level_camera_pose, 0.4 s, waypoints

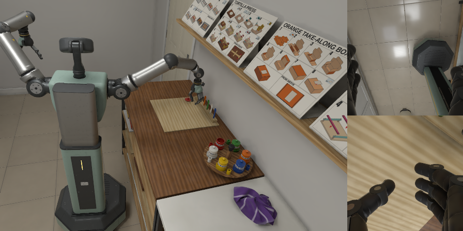R 283 984 1601, 5 100 -4, 80 -6 -59, 28, tips 0 -24 145, 23 22 147, 0 22 146, -23 21 146. L -938 785 1650, 0 100 0, 99 0 14, 126, tips 0 76 145, 23 -74 147, 0 -74 147, -23 -74 147. Base. Camera 1104, 7 58 81, 99 -12 0
R571746650505600496580494441028t500500500i500500500m500500500r500500500 L266696663500600500599500514126t500500500i500500500m500500500r500500500 B500500500

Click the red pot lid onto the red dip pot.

R565753690506600498595494468028i500499500m500499500
